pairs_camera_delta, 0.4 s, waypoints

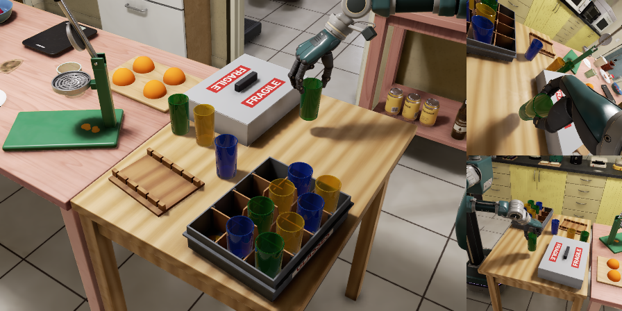R 197 -177 1303, 0 77 64, -95 20 -23, 45, tips 15 15 124, 24 76 126, 6 75 125, -10 40 60, -21 40 53. Camera 832, 0 -77 -63

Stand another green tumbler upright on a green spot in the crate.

position x=-47 y=+38 z=-86 rotation rx=-0.2 ry=+2.8 rz=+2.5 grip=-14 thumb thumb_x=+0 thumb_y=+14 thumb_z=-2 index index_x=-1 index_y=-7 index_z=-1 middle middle_x=+0 middle_y=-7 middle_z=-2 ring ring_x=+0 ring_y=+2 ring_z=-3 little little_x=+0 little_y=+1 little_z=-2
